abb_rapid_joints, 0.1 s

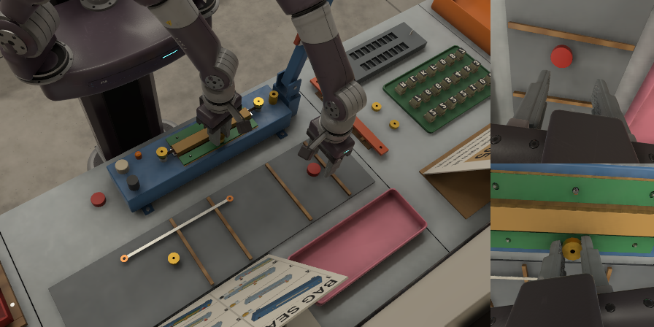R joints -42 27 30 91 -1 32 -151, 356 79 85, 0 0 -100, -24 97 0, 23. L joints 6 43 22 70 0 45 84, 540 240 79, -1 -1 -100, 100 0 -1, 52. Torso joints 682. Base. Camera 868 -244 973, -40 32 -86, 56 83 5
T_ROB_R: MoveAbsJ [-42.4,26.9,29.6,91.3,-0.5,32.0,-151.0], vmax, fine, tool0;
T_ROB_R: g_MoveTo 22.6;
T_ROB_L: MoveAbsJ [6.1,43.0,22.0,70.3,0.3,44.9,83.6], vmax, fine, tool0;
T_ROB_L: g_MoveTo 51.7;
Set_torso [682.3];
Set_base [0.0,0.0,0.0];

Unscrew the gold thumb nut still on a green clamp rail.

T_ROB_R: MoveAbsJ [-42.3,27.1,29.7,91.0,-0.5,32.2,-121.2], vmax, fine, tool0;
T_ROB_R: g_MoveTo 33.6;
Set_base [-0.2,0.1,0.0];
